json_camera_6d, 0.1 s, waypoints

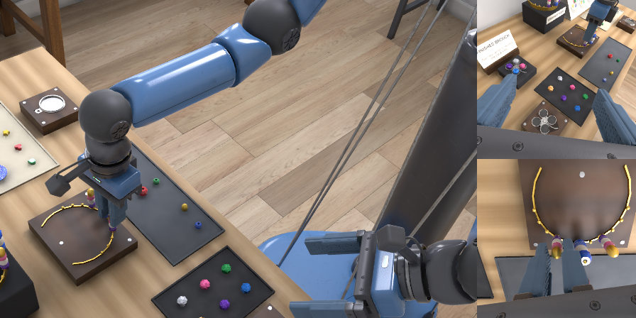R -215 92 972, -12 69 72, -79 -51 35, 18. L 93 156 757, -88 12 46, 27 -68 69, 94. Base. Camera 861, 12 -69 -72
{"right": {"position": [-0.215, 0.092, 0.972], "rotation": [-0.606, 0.523, -0.600, -0.787, -0.507, 0.353], "gripper": 0.018}, "left": {"position": [0.093, 0.156, 0.757], "rotation": [-0.398, -0.725, -0.562, 0.265, -0.677, 0.686], "gripper": 0.094}, "base": [0.000, 0.000, 0.000]}

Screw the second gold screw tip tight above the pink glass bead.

{"right": {"position": [-0.215, 0.092, 0.971], "rotation": [-0.043, 0.718, -0.695, -0.991, -0.117, -0.060], "gripper": 0.018}, "left": {"position": [0.094, 0.156, 0.757], "rotation": [-0.398, -0.725, -0.562, 0.265, -0.677, 0.686], "gripper": 0.094}, "base": [0.000, 0.000, 0.000]}
